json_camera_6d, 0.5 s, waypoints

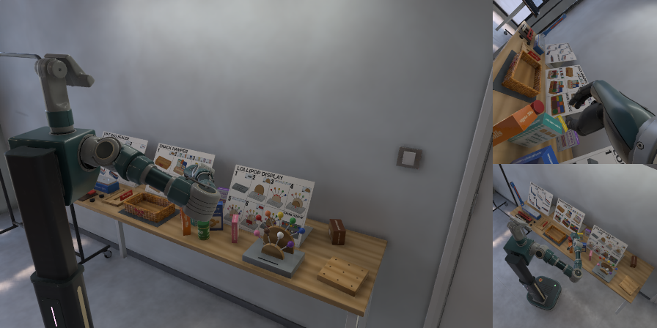R -247 90 1535, -1 59 81, -59 -66 47, 25, tips 15 27 124, 24 67 126, 6 67 126, -10 40 66, -22 39 59. Base. Camera 884, 1 -93 -36
{"arm": {"position": [-0.247, 0.090, 1.535], "rotation": [-0.810, 0.470, -0.351, -0.587, -0.656, 0.474], "gripper": 0.025, "thumb": [0.015, 0.027, 0.124], "index": [0.024, 0.067, 0.126], "middle": [0.006, 0.067, 0.126], "ring": [-0.010, 0.040, 0.066], "little": [-0.022, 0.039, 0.059]}, "base": [0.000, 0.000, 0.000]}

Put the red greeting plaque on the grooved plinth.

{"arm": {"position": [-0.247, 0.090, 1.536], "rotation": [-0.809, 0.471, -0.351, -0.587, -0.656, 0.474], "gripper": 0.026, "thumb": [0.015, 0.026, 0.124], "index": [0.024, 0.067, 0.125], "middle": [0.006, 0.067, 0.125], "ring": [-0.010, 0.040, 0.066], "little": [-0.021, 0.038, 0.060]}, "base": [0.055, 0.140, -0.006]}
